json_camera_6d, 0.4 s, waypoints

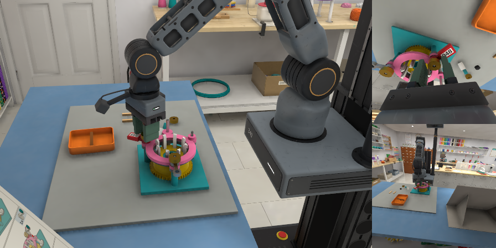R -97 18 862, -2 85 53, -61 -43 67, 33. Base. Camera 573, 3 -86 -52
{"arm": {"position": [-0.097, 0.018, 0.862], "rotation": [-0.793, 0.309, -0.525, -0.609, -0.427, 0.669], "gripper": 0.033}, "base": [0.000, 0.000, 0.000]}

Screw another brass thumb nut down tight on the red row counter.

{"arm": {"position": [-0.097, 0.018, 0.862], "rotation": [0.074, 0.523, -0.849, -0.997, 0.018, -0.075], "gripper": 0.033}, "base": [0.000, 0.000, 0.000]}
